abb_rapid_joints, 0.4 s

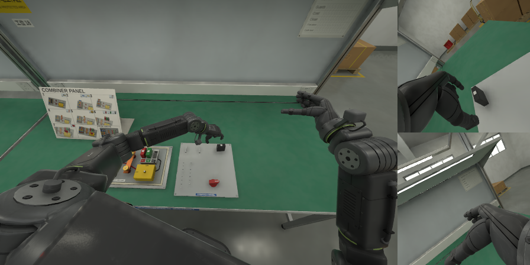R joints 23 24 -10 130 32 -60 85, 539 -108 1281, 42 87 -26, 91 -41 9, 81, tips 13 -10 103, 18 89 104, 3 90 105, -11 90 102, -24 88 86. L joints 42 38 -58 88 63 -44 -20, 558 112 960, 12 -5 -99, -57 82 -11, 40, tips 13 -3 104, 12 -75 105, 6 -37 62, -8 -34 56, -18 -33 50. Torso joints 882. Base. Camera 125 29 1547, 59 23 -77, 37 -93 0
T_ROB_R: MoveAbsJ [22.6,24.1,-10.2,130.1,31.6,-60.4,84.8], vmax, fine, tool0;
T_ROB_R: g_MoveTo 80.6;
T_ROB_R: Set_thumb [12.5,-10.4,103.3];
T_ROB_R: Set_index [17.8,89.0,104.3];
T_ROB_R: Set_middle [3.3,89.6,105.3];
T_ROB_R: Set_ring [-10.5,89.9,102.2];
T_ROB_R: Set_little [-23.6,87.8,85.8];
T_ROB_L: MoveAbsJ [41.6,37.5,-58.0,88.0,63.2,-43.9,-20.0], vmax, fine, tool0;
T_ROB_L: g_MoveTo 40.4;
T_ROB_L: Set_thumb [12.8,-3.0,104.0];
T_ROB_L: Set_index [12.4,-75.4,104.9];
T_ROB_L: Set_middle [5.6,-36.7,61.8];
T_ROB_L: Set_ring [-8.3,-33.9,55.8];
T_ROB_L: Set_little [-18.0,-33.3,49.9];
Set_torso [882.0];
Set_base [0.0,0.0,0.0];

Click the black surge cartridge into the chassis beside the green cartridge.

T_ROB_R: MoveAbsJ [22.5,24.2,-10.2,130.2,31.7,-60.5,84.8], vmax, fine, tool0;
T_ROB_L: MoveAbsJ [47.1,26.7,-59.8,70.3,77.1,-48.6,-38.9], vmax, fine, tool0;
T_ROB_L: Set_thumb [12.3,-2.7,103.9];
T_ROB_L: Set_index [11.9,-75.5,104.9];
T_ROB_L: Set_middle [5.6,-36.7,61.9];
T_ROB_L: Set_ring [-8.3,-33.7,55.5];
T_ROB_L: Set_little [-17.5,-33.4,49.2];
Set_base [-0.1,0.0,0.0];
